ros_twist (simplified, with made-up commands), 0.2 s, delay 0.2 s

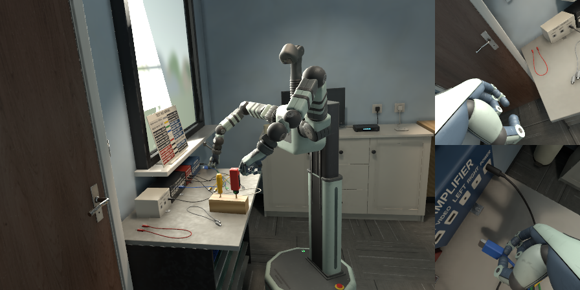R 428 -510 53, 65 34 -67, -42 -58 -70, 0, tips 15 30 90, 16 44 92, 6 38 54, -8 36 48. L 480 383 307, -3 -17 -98, -99 16 0, 10, tips 15 -24 90, 14 -55 91, 5 -37 62, -8 -34 56. Base. Camera 898 1466 739, -26 -93 -25, -95 29 -8

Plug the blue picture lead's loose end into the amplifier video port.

right_twist: {linear: {x: 0.035, y: -0.024, z: 0.001}, angular: {x: 0.81, y: -0.51, z: -0.08}}
right_gripper: {position: 0.000}
right_thumb: {thumb_x: 0.000, thumb_y: 0.000, thumb_z: 0.000}
right_index: {index_x: 0.000, index_y: 0.000, index_z: 0.000}
right_middle: {middle_x: 0.000, middle_y: 0.000, middle_z: -0.006}
right_ring: {ring_x: 0.000, ring_y: 0.000, ring_z: 0.000}
left_twist: {linear: {x: 0.000, y: 0.000, z: 0.000}, angular: {x: 0.00, y: 0.00, z: 0.00}}
left_gripper: {position: 0.009}
left_thumb: {thumb_x: 0.000, thumb_y: 0.000, thumb_z: 0.000}
left_index: {index_x: 0.000, index_y: 0.000, index_z: 0.000}
left_middle: {middle_x: 0.000, middle_y: 0.000, middle_z: 0.000}
left_ring: {ring_x: 0.000, ring_y: 0.000, ring_z: 0.000}
cmd_vel: {linear: {x: 0.000, y: 0.000}, angular: {z: 0.00}}
